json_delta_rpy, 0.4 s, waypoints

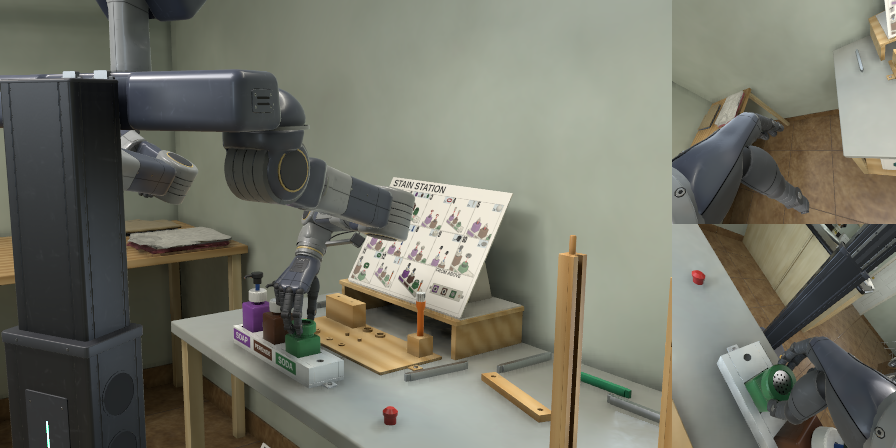R 429 -76 102, 0 0 -100, -100 1 0, 49, tips 15 14 124, 24 78 125, 7 78 125, -9 40 61, -21 40 55. L 542 459 328, 0 0 -100, -100 0 0, 96, tips 15 12 123, 21 -106 124, 4 -106 125, -13 -107 122, -28 -104 102. Base. Camera -867 -787 564, 89 43 -17, 44 -90 0

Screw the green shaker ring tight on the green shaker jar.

{"right": {"position": {"x": -0.7, "y": -0.6, "z": -1.8}, "rotation": {"roll": -0.2, "pitch": 0.1, "yaw": -48.1}, "grip": 0.35, "thumb": {"thumb_x": 2.0, "thumb_y": 26.8, "thumb_z": -5.6}, "index": {"index_x": -1.6, "index_y": -13.8, "index_z": -2.1}, "middle": {"middle_x": -0.4, "middle_y": -13.7, "middle_z": -3.2}, "ring": {"ring_x": 0.0, "ring_y": 0.4, "ring_z": -3.2}, "little": {"little_x": -0.2, "little_y": 0.7, "little_z": -2.8}}, "left": {"position": {"x": 0.1, "y": -1.1, "z": 0.7}, "rotation": {"roll": 0.1, "pitch": 0.1, "yaw": 0.0}}}
